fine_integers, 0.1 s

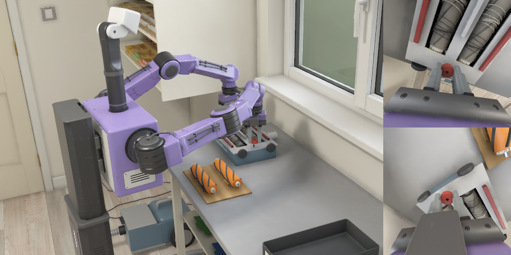R 610 22 98, 0 0 -100, -85 52 0, 27. L 643 276 98, 0 0 -100, -99 -11 0, 27. Base. Camera -382 -1545 964, 38 84 -40, 90 -44 -6
60981,2158,9787,15392,-27381,85,2721,64307,27577,9792,23401,-20896,27,2725,0,0,0

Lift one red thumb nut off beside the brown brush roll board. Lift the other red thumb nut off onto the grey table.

60279,-3512,11369,12064,-28992,85,2384,62661,22480,11369,20574,-23679,18,2364,6,0,2
